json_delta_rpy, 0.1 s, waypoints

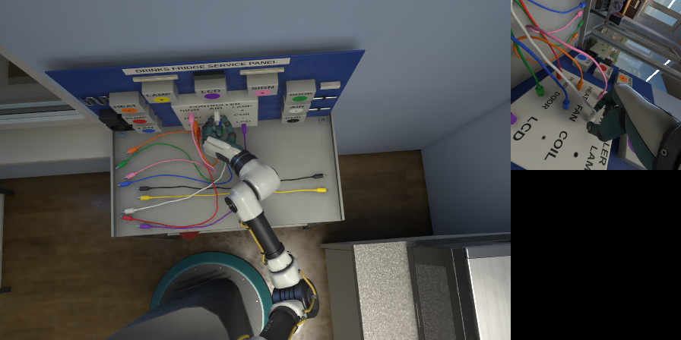R 570 -295 219, 93 -24 -29, 23 97 -5, 11, tips 15 29 124, 15 65 126, 6 44 71, -10 41 61, -22 39 56. Base. Camera 236 -290 1270, 17 -6 -98, -32 -95 0

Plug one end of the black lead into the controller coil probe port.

{"arm": {"position": {"x": -27.5, "y": 3.2, "z": 17.5}, "rotation": {"roll": 0.4, "pitch": -0.2, "yaw": 0.0}, "thumb": {"thumb_x": 0.0, "thumb_y": 0.3, "thumb_z": 0.0}, "index": {"index_x": -0.1, "index_y": -0.7, "index_z": -0.1}, "middle": {"middle_x": -0.2, "middle_y": -0.2, "middle_z": 1.6}, "ring": {"ring_x": 0.0, "ring_y": -0.1, "ring_z": 2.8}, "little": {"little_x": 0.1, "little_y": 0.6, "little_z": 3.9}}, "base": {"forward": 0.1, "left": 0.0, "turn_left": 0.1}}
